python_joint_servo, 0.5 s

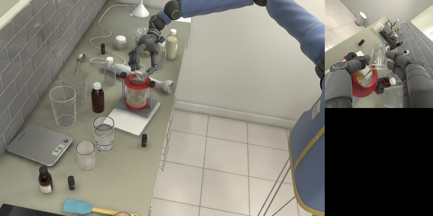R joints 96 67 -108 93 -28 54 101, 800 -331 1137, 6 92 -40, 71 24 66, 39, tips 0 -34 176, 15 26 178, -15 29 178. Torso joints 773. Base. Camera 559 892 2022, 8 -75 -66, -98 -18 8
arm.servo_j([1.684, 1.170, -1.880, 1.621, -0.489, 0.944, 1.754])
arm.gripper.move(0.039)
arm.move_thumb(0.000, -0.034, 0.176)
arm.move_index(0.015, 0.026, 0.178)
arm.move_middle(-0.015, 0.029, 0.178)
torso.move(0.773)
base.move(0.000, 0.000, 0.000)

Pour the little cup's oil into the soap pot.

arm.servo_j([1.491, 1.174, -1.738, 1.552, -0.313, 1.097, 1.938])
arm.gripper.move(0.024)
arm.move_thumb(0.000, -0.026, 0.174)
arm.move_index(0.015, 0.020, 0.176)
arm.move_middle(-0.015, 0.024, 0.176)
